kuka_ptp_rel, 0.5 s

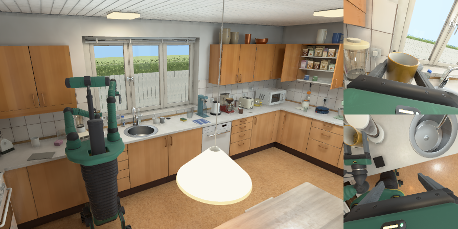R joints 23 5 3 62 0 113 -20, 376 -315 495, 0 0 -100, 0 -100 0, 110. L joints 7 48 73 111 39 -75 115, 598 -139 340, 97 -18 -14, -18 -98 0, 78. Torso joints 657. Base. Camera -2155 267 1161, 84 -45 -30, -47 -88 -1

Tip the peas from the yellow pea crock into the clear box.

L: PTP_REL {A1 8.20, A2 -3.59, A3 0.69, A4 8.47, A5 0.07, A6 -1.31, A7 1.60}
L: GRIP(65.8)
